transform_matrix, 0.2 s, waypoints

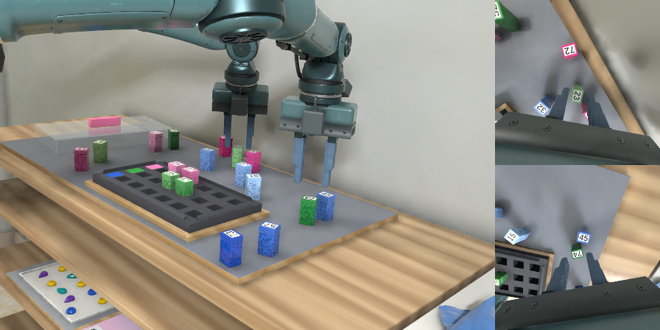R 596 -117 91, 0 0 -100, 67 -74 0, 34. L 633 197 67, 10 17 -98, 86 -51 0, 33. Base. Camera 83 -792 358, 48 83 -29, 87 -49 6
right matrix: 0.744 0.669 0.002 0.596 0.669 -0.744 0.003 -0.117 0.003 -0.001 -1.000 0.091; gripper: 0.034
left matrix: 0.502 0.859 0.102 0.633 0.841 -0.512 0.171 0.197 0.199 0.000 -0.980 0.067; gripper: 0.033
base: 0.000 0.000 0.000

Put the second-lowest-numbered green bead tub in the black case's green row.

right matrix: 0.744 0.669 0.002 0.596 0.669 -0.744 0.003 -0.117 0.003 -0.001 -1.000 0.092
left matrix: 0.502 0.859 0.100 0.632 0.842 -0.512 0.172 0.197 0.199 -0.002 -0.980 0.057
